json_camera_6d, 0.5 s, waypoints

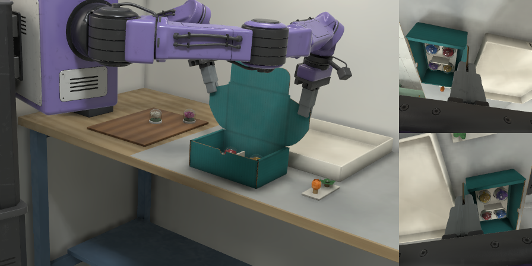R 269 -56 1603, -16 91 39, -63 21 -75, 2. L 37 -126 1776, 25 97 7, 63 -21 75, 2. Base. Camera 614, 5 -95 -31
{"right": {"position": [0.269, -0.056, 1.603], "rotation": [0.762, 0.362, -0.537, -0.628, 0.209, -0.749], "gripper": 0.002}, "left": {"position": [0.037, -0.126, 1.776], "rotation": [-0.740, 0.144, 0.657, 0.626, -0.210, 0.751], "gripper": 0.002}, "base": [0.000, 0.000, 0.000]}

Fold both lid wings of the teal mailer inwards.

{"right": {"position": [0.258, -0.053, 1.593], "rotation": [0.544, 0.414, -0.730, -0.830, 0.135, -0.542], "gripper": 0.002}, "left": {"position": [0.029, -0.122, 1.762], "rotation": [-0.879, 0.212, 0.428, 0.368, -0.271, 0.890], "gripper": 0.000}, "base": [0.000, 0.000, 0.000]}
